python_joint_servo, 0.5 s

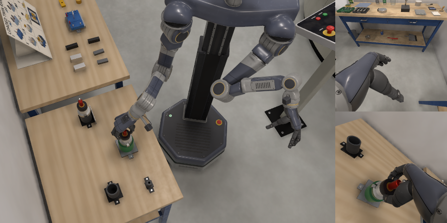R joints 53 11 -42 104 -20 -87 46, 437 -382 974, 0 0 -100, 51 -86 0, 43, tips 15 17 124, 24 76 126, 6 75 126, -10 42 56, -22 42 51. L joints -43 51 75 134 -29 -99 5, 426 286 1153, 40 -38 -83, -56 -82 10, 96, tips 15 12 123, 21 -106 124, 4 -106 125, -13 -107 122, -28 -104 102. Torso joints 724. Base. Camera 1043 -180 2366, -48 -1 -88, -13 99 6
right.servo_j([0.923, 0.198, -0.726, 1.824, -0.344, -1.522, 0.796])
right.gripper.move(0.043)
right.move_thumb(0.015, 0.017, 0.124)
right.move_index(0.024, 0.076, 0.126)
right.move_middle(0.006, 0.075, 0.126)
right.move_ring(-0.010, 0.042, 0.056)
right.move_little(-0.022, 0.042, 0.051)
left.servo_j([-0.748, 0.886, 1.317, 2.337, -0.505, -1.732, 0.094])
left.gripper.move(0.096)
left.move_thumb(0.015, 0.012, 0.123)
left.move_index(0.021, -0.106, 0.124)
left.move_middle(0.004, -0.106, 0.125)
left.move_ring(-0.013, -0.107, 0.122)
left.move_little(-0.028, -0.104, 0.102)
torso.move(0.724)
base.move(0.000, 0.000, 0.000)

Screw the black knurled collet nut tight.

right.servo_j([0.922, 0.203, -0.726, 1.821, -0.339, -1.524, 0.793])
right.gripper.move(0.058)
right.move_thumb(0.015, 0.010, 0.124)
right.move_index(0.024, 0.083, 0.126)
right.move_middle(0.005, 0.082, 0.126)
right.move_ring(-0.010, 0.041, 0.060)
right.move_little(-0.021, 0.041, 0.055)
